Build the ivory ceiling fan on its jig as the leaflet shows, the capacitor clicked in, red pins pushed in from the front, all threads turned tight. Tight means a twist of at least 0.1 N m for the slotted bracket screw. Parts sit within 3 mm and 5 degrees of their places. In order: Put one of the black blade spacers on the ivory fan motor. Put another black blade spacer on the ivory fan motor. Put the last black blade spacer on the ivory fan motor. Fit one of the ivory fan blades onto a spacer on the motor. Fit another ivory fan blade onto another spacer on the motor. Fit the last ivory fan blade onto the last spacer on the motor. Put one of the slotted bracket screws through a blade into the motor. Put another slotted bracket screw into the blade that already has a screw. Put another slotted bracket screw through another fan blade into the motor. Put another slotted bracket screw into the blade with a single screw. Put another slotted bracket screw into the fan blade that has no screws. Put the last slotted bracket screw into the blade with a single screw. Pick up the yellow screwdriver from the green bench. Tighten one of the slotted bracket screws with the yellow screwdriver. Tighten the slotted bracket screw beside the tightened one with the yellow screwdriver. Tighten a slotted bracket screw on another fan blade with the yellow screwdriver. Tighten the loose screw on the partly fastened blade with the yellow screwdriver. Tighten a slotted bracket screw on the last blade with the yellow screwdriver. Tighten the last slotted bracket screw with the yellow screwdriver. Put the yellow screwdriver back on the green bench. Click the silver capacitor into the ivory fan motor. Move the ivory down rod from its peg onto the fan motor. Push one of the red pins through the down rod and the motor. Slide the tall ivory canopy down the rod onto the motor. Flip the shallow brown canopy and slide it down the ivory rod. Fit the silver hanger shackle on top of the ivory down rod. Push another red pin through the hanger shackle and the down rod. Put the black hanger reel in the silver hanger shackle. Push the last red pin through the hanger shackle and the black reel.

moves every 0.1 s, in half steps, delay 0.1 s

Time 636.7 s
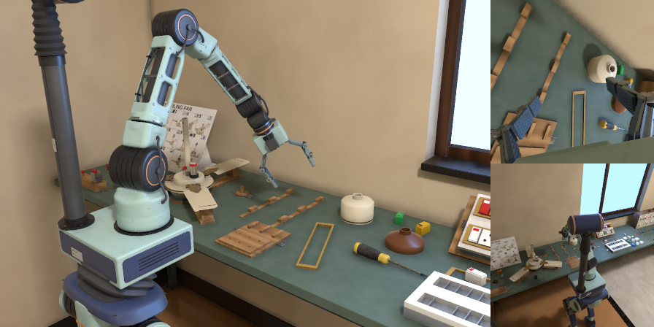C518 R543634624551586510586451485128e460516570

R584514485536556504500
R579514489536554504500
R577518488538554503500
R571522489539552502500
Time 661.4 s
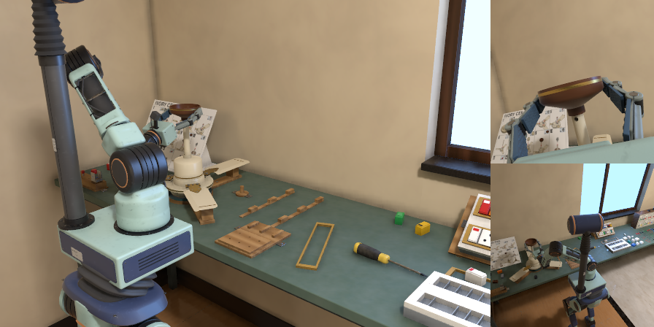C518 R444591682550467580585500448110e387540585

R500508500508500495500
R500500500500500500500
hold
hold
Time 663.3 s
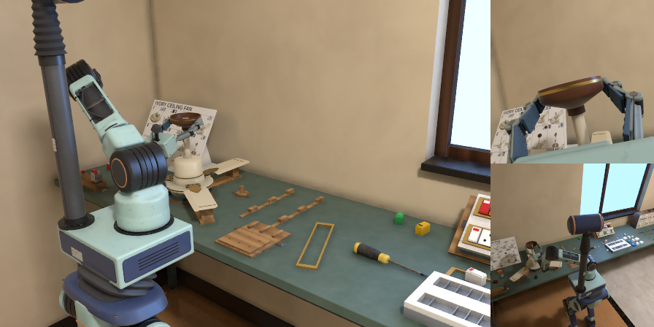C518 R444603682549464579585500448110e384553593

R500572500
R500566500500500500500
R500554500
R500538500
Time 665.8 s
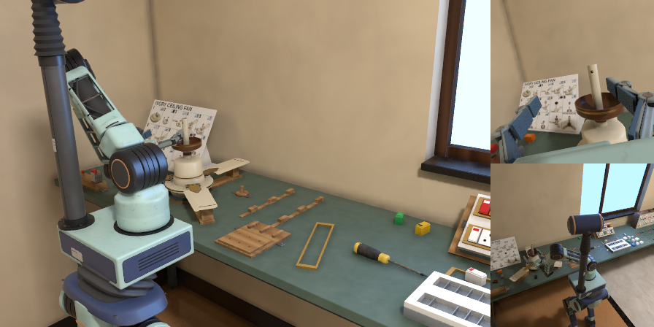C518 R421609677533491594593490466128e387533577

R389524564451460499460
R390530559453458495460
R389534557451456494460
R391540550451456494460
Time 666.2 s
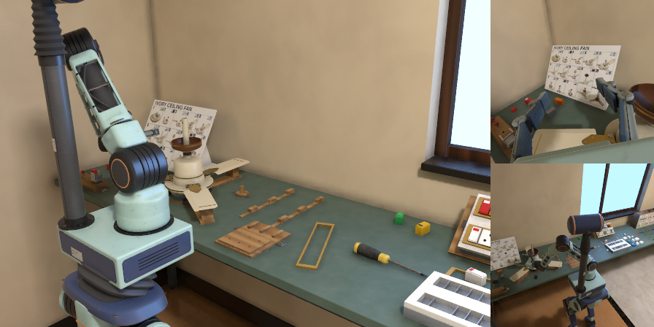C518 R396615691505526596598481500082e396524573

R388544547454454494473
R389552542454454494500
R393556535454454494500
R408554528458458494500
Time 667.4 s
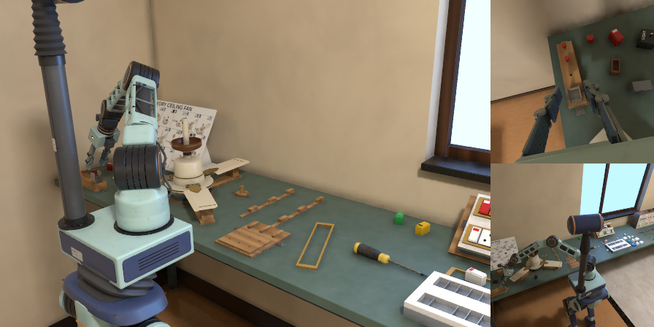C518 R350645705457582538566500575048e424552610

hold
R499514502
R499528502
R497534501
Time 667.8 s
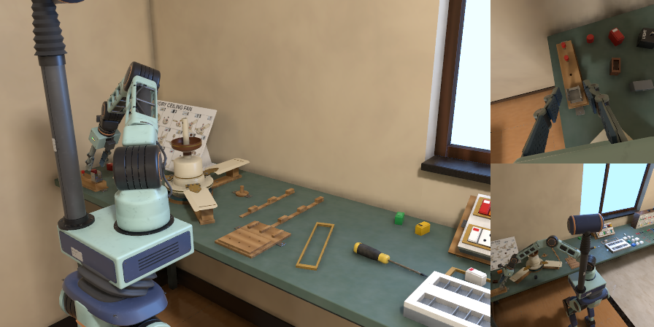C518 R350647705457582538567500575048e424554611

R498530499
R500528500
R500526500
R499514502
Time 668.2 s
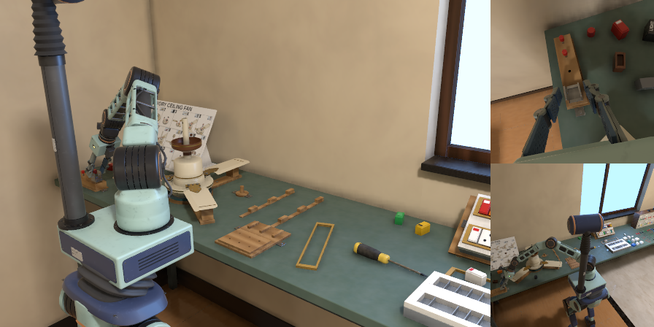C518 R349654705457582538567500575048e423557613

hold
hold
R501500498500500500477
hold
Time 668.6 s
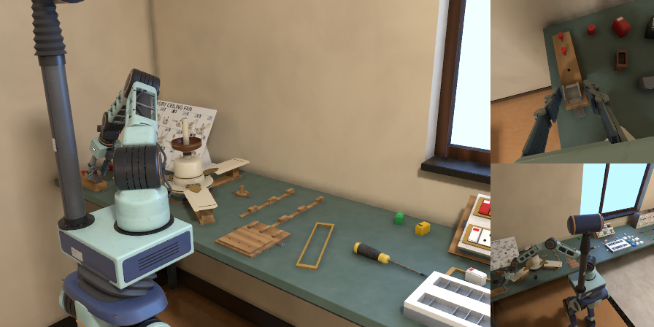C518 R349655705457582538567500575048e423558613

R500500500
hold
hold
hold
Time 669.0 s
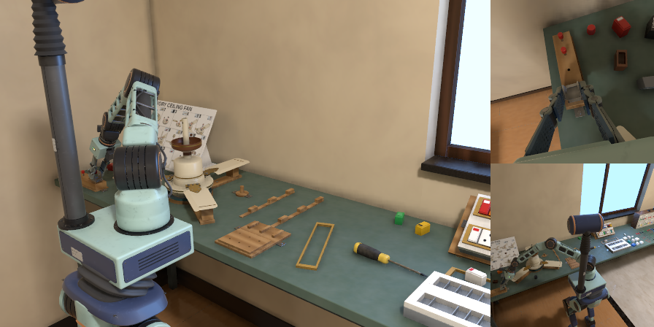C518 R349655705457582539567500575031e423558613

R500498500500500500493
R500480500
R500462500500500500504
R502456501
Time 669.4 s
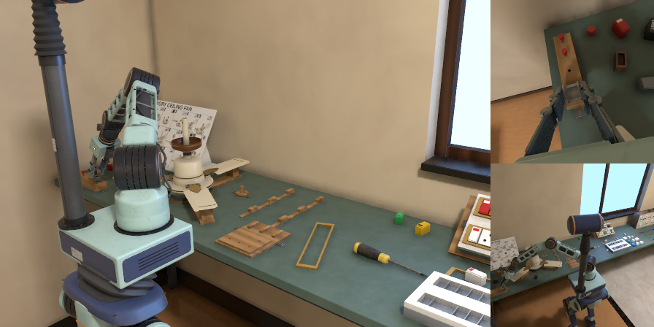C518 R349653705457582539567500575031e423557612

R502464501
R499480502
hold
R498500499
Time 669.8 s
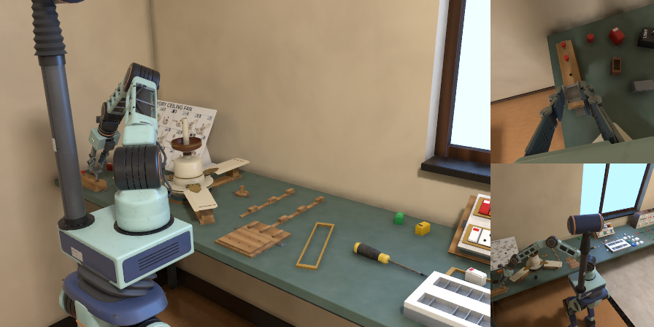C518 R349646705457582538567500575031e423553611

hold
R500496500
R504474501502502504500
R512448500507502507500
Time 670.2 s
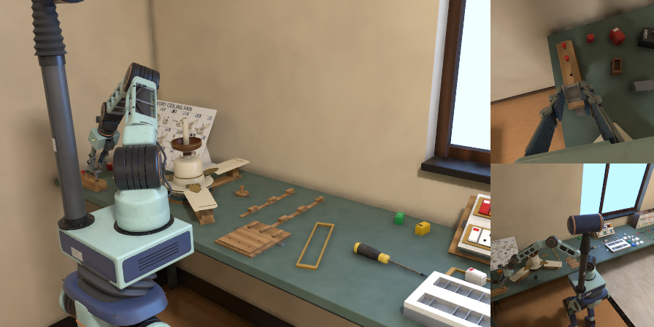C518 R350645705456581539567500574031e424552610

R534422499516502513500
R557412497522504517500
R579414492524504518500
R596424488522502517500
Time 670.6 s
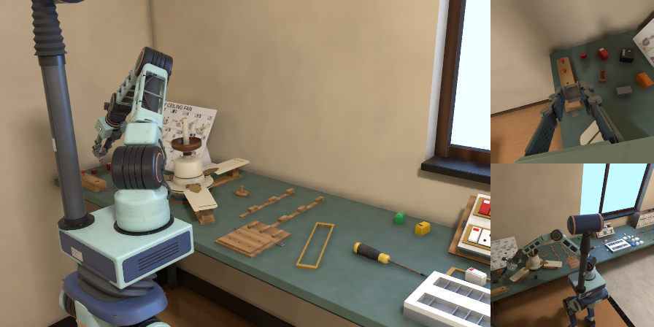C518 R361627704450569552570496572031e440539602

R605432485519500515500
R610434481514500512500
R607436479509500508500
R606438476506500506500
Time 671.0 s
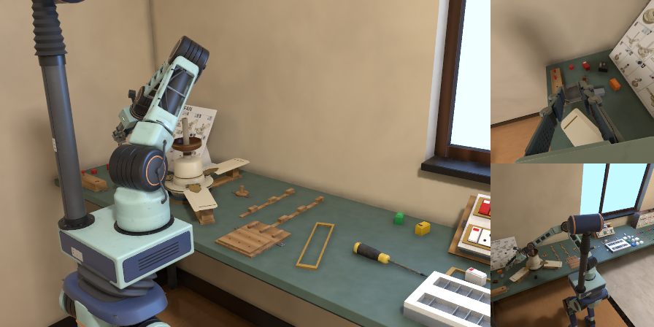C518 R385612700445558561571494570031e467534591

R607440475
R607438472497500501500
R605436471494498498500
R602434468493498496500
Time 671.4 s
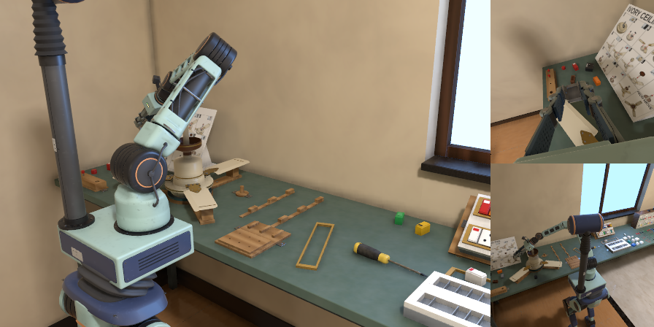C518 R408598694445558560571495570031e484532576

R605432468490498493500
R600432467487498491500
R598432466482498488500
R595432464478498486500
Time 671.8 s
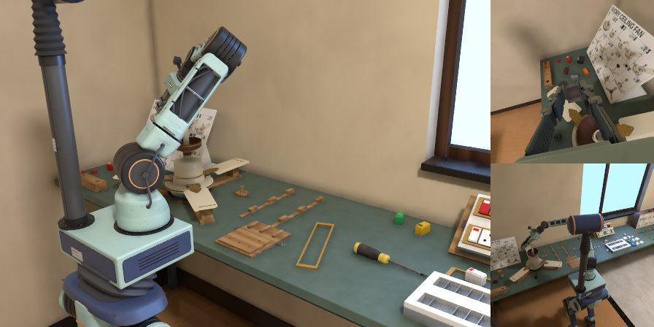C518 R431583686448567553570497572031e487527564

R582442465474496481500
R569460471473496480500
R543492482480498487500
R517518492490500493500
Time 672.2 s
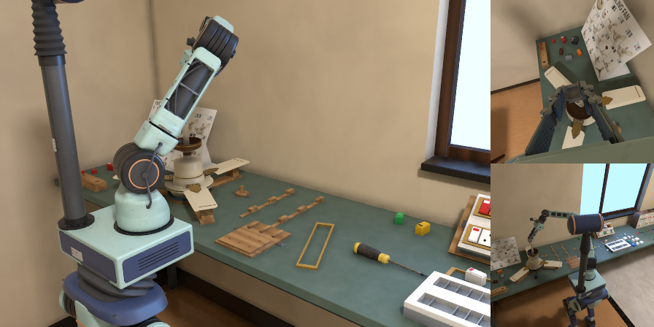C518 R445575680456581540568500574031e482524564

R504520498497500498500
hold
R502500501
hold
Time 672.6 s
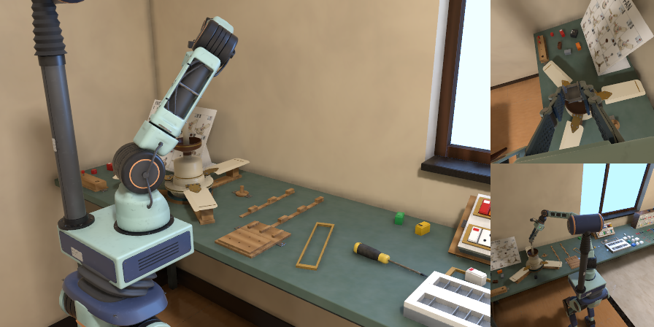C518 R445577679457582538568501574031e483524565

hold
R498504499
R497508501
R499510502500498500500
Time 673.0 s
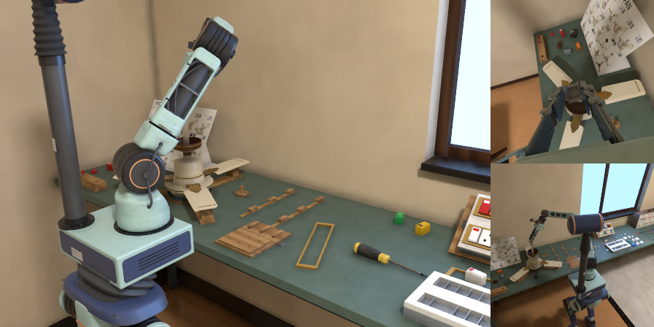C518 R445578680457582538568501574031e483524565

R499512502
R500510500
R500510500
R500510500
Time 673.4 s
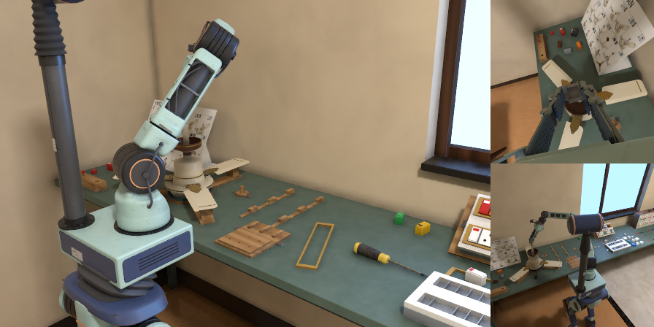C518 R445581680457582538567501574031e483525566

R500512500
R500510500
R500510500
R500510500
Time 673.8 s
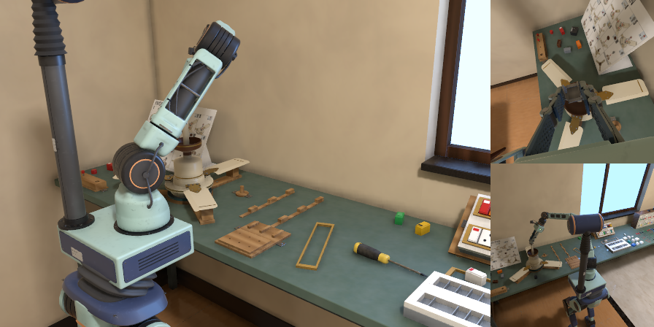C518 R445583680457582538567501574031e484526566

R500510500
R501510498
R500512500
R500512500
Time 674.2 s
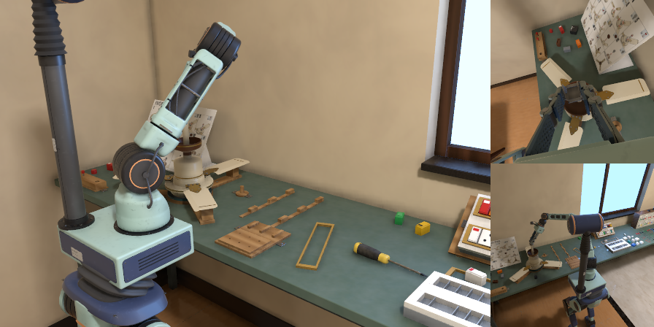C518 R445586680457582538567501574031e484526566

R500510500
R501510498
R501510498
R500508500
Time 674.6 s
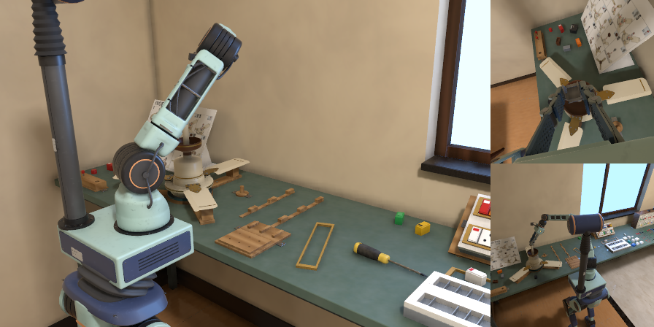C518 R445588680457582538567501574031e485526566

hold
hold
R500502500500500500512
hold
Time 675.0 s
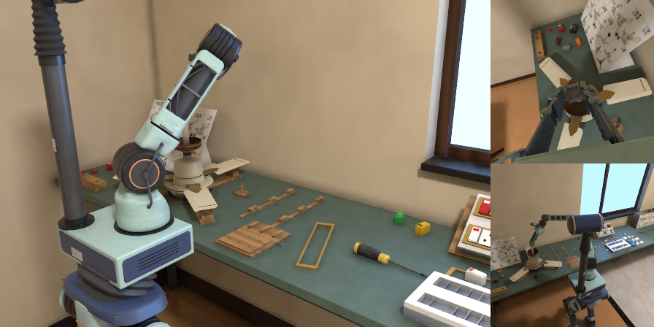C518 R445589680457582538567501574035e485526566

hold
hold
R500494500
R502478501
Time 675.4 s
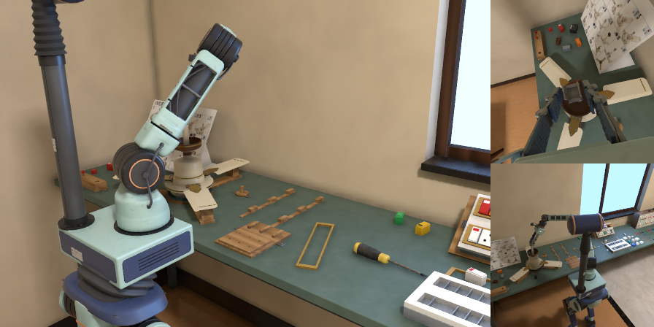C518 R445588680457582538567501574044e485526566

R500464500
R500464500
R500472500
R500486500
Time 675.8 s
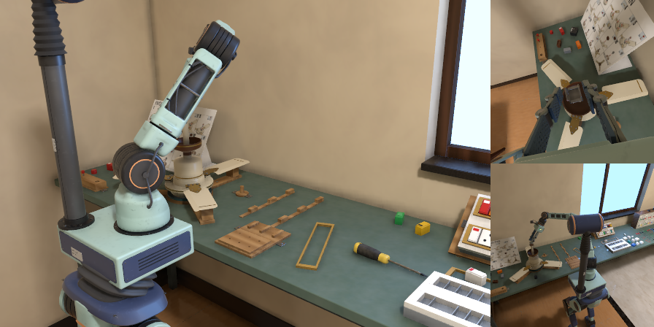C518 R445581680457582538567501574044e483525565

R497496501
hold
R500500500
hold
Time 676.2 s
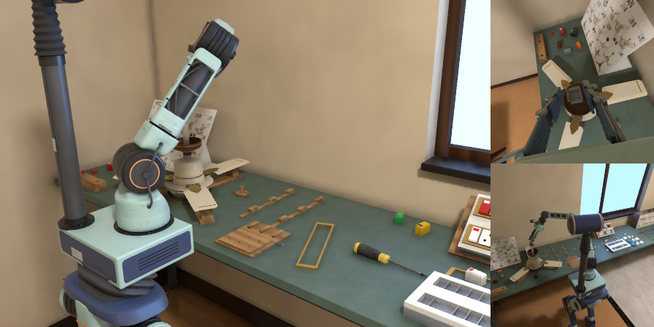C518 R445581680457582538567501574044e483525566

B497503500
B493508500
B489514500
B486519500
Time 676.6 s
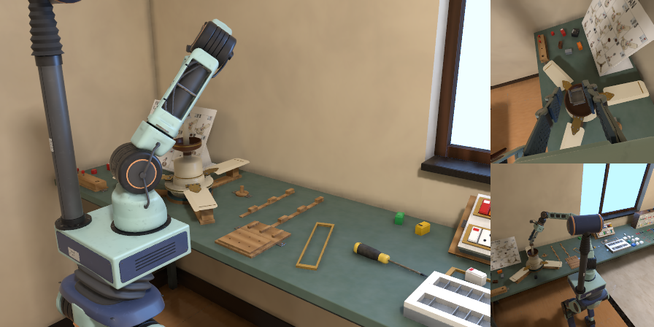C518 R442581680457582538567501574044e481525565

B483523500
B479526500
B476529500
B474532499
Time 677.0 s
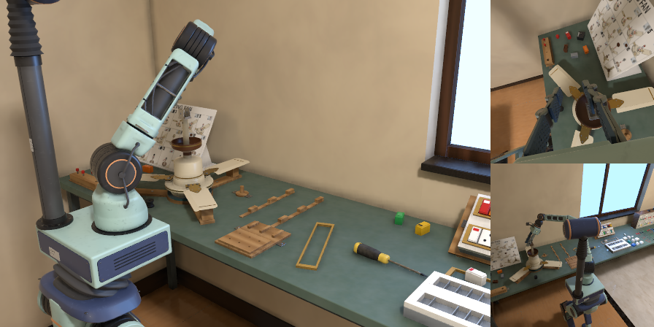C518 R427581681457582538567501574044e465525566

B473534499
B472536500
B472536500
B472536500
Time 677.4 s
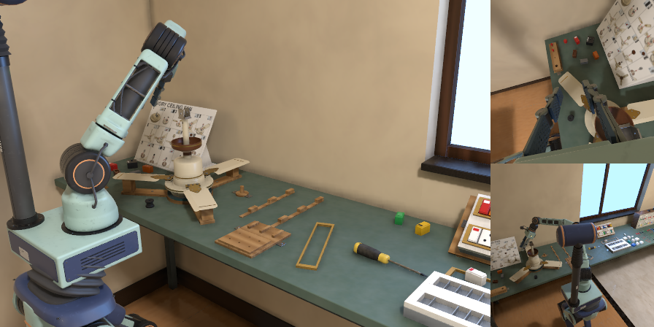C518 R409581682457582538567501574044e450525567

B472535500
B473534500
B475531499
B478528499
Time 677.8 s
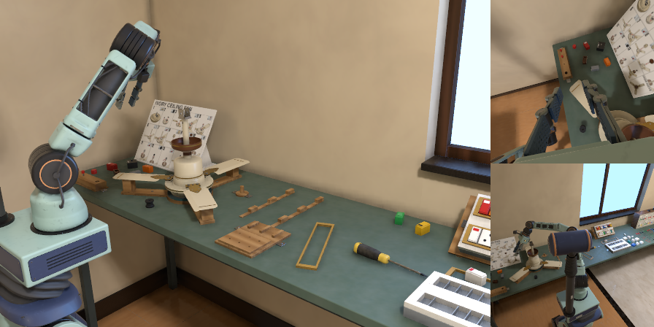C518 R388581683457582538567501574044e426525569

B481524500
B484520500
B487516500
B491512500
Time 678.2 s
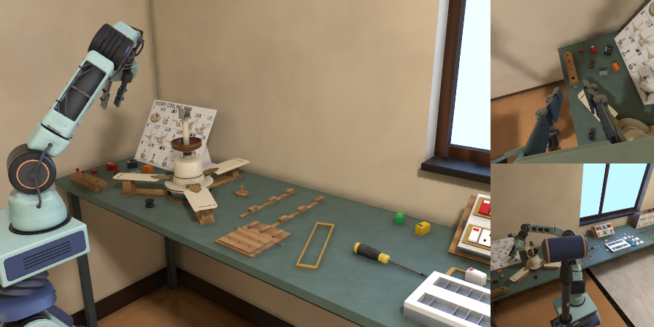C518 R376581684457582538567501574044e414525569

B495507500
hold
hold
R488514511500500500478
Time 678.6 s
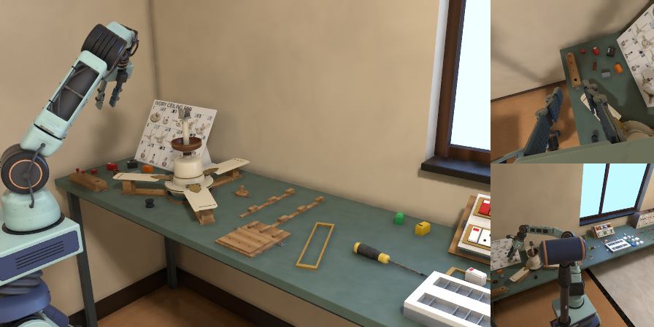C518 R374581684457582538567501574044e412525569

R475532524499500497500
R459552540
R449564548499502497500
R443574554
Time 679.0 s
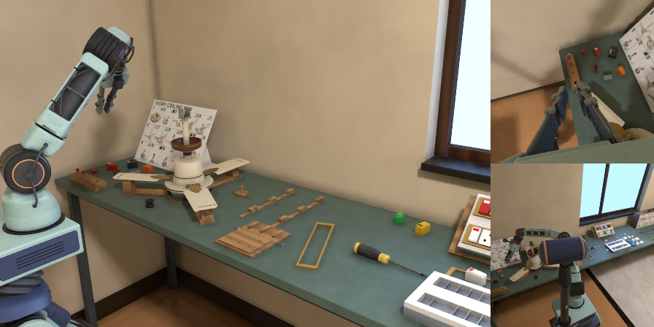C518 R366591692458583538567500574022e409528579

R440576556
R438578558501502498500
R437578557499500497500
R435578556499500497500
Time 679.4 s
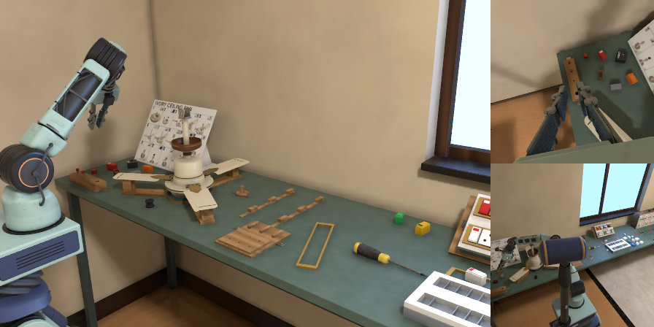C518 R354606703459583537568500574022e405534590

R438580555499502497500
R439582553499500497500
R441584550499500497500
R445588548499500497500
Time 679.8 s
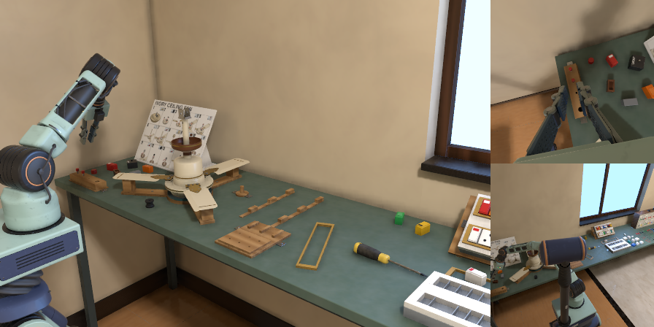C518 R339626715461585535567500574022e392550609

R451588542498500496500
R463582531
R478570519498500499500
R493552507
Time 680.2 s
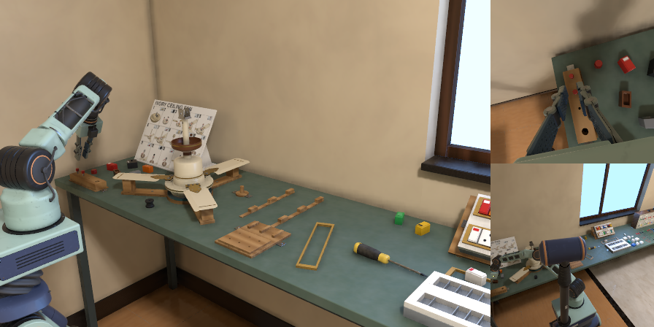C518 R330644722462587533567501575022e383563618

R498536503
R500518500
hold
hold
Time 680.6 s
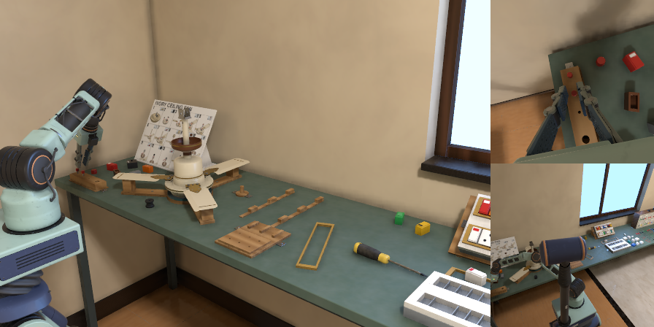C518 R330649722462586533567501574022e383566619

hold
R500512500501500498500e505510503
R500526500e505514503
R500530500
R500524500
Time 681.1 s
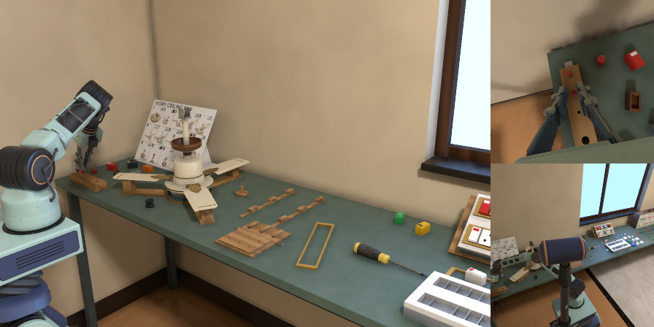C518 R330652722463587533567500575022e383567619

R500514500
hold
hold
R500500500500500500486
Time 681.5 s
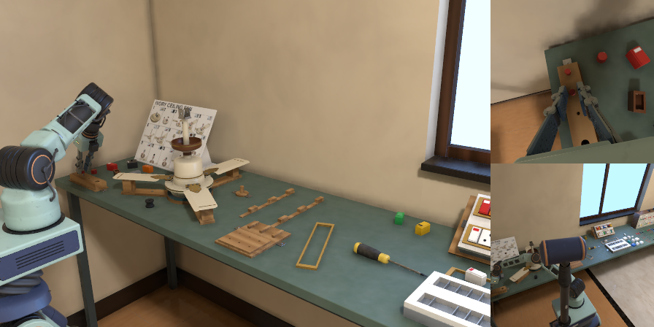C518 R330656722463587534567500574022e383569620

hold
hold
hold
hold
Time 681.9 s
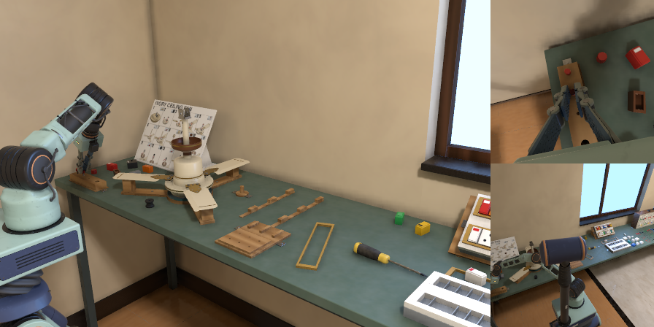C518 R330656722463587534567500575012e383569620

R498500499500500500495
R498494499
R498482499
R500474500
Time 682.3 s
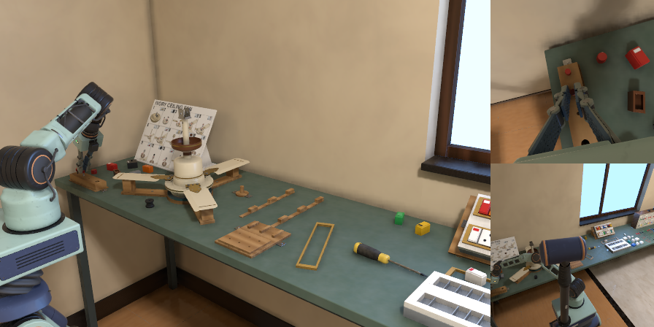C518 R330654722463587534567499574011e383568619

R500472500
R500474500
R500474500500500500504
R500482500
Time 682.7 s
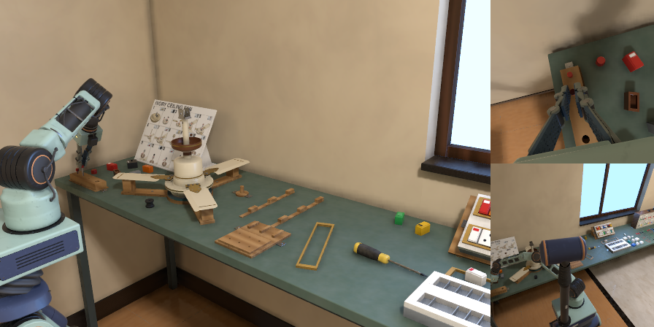C518 R330648722463587534567500574011e383565618

R502492501
hold
R500500500
hold
hold
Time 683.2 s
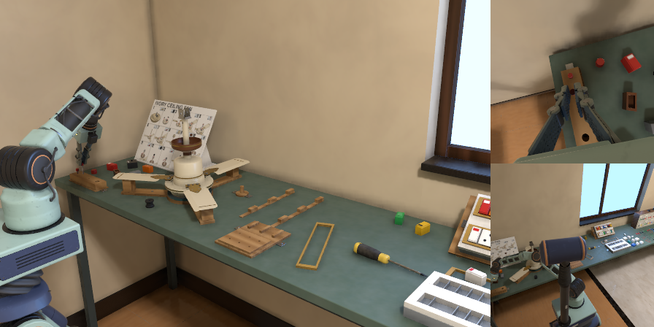C518 R330647722463587534567500575011e383564618

hold
R512480493503492488500
R526458481508482477500
R550448461509468465500
R574454445508458458500
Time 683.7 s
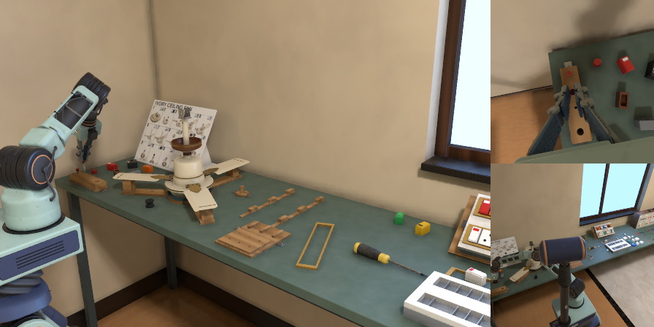C518 R333641719470589534559489580011e384555614

R590458435508454455500
R596462429507454452500
R599464429507454452500e525428435
R599466429505456453500e522434433
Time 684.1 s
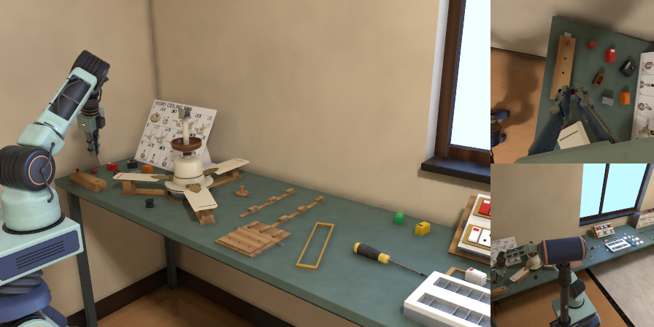C518 R353632705491593535520468592011e390537601

R601466430503458452500
R601464430503458452500
R600462431502460453500
R604460432501462451500
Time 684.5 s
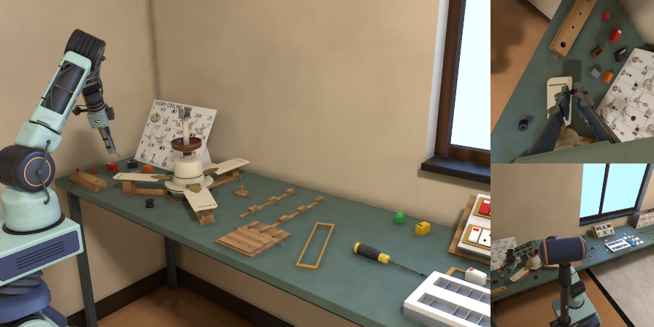C518 R375624690512591539478464591011e391523584

R602458435501464448500
R601456437499468447500
R601454437498470444500
R600452441497474443500
